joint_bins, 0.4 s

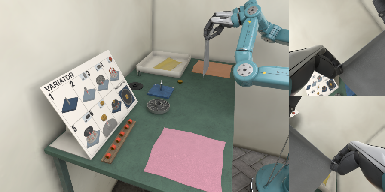R joints 103 30 -55 96 41 -77 44, 692 -122 300, 49 10 -87, 85 17 50, 0, tips 16 32 124, 22 45 124, 5 46 125. L joints 94 3 -41 97 3 -110 45, 653 74 301, 49 9 -87, -85 -17 -50, 0, tips 16 -34 123, 20 -46 124, 4 -44 124. Torso joints 159. Base. Camera 337 1127 565, 48 -72 -50, -83 -55 0

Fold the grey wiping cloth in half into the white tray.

128 128 128 129 128 127 128 0 128 128 128 128 128 128 128 128 128 128 128 128 129 128 127 128 0 128 128 128 128 128 128 128 128 128 128 213 158 110
